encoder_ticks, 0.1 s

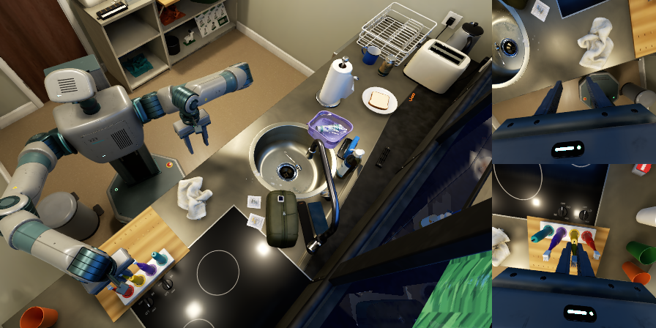R joints 119 11 -105 50 -63 101 -157, 728 -114 1090, 0 0 -100, 25 -97 0, 14. L joints 133 59 -88 121 126 -108 73, 407 311 1118, 9 1 -100, 8 -100 0, 60. Torso joints 556. Base. Camera 996 142 2065, -39 27 -88, 51 86 4
3401,2176,850,2617,1336,3203,261,14,3565,2717,1044,3426,3477,814,2881,60,556,0,0,2048

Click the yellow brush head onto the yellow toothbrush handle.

3388,2187,849,2645,1330,3182,274,0,3565,2717,1043,3426,3477,814,2881,60,556,0,0,2048
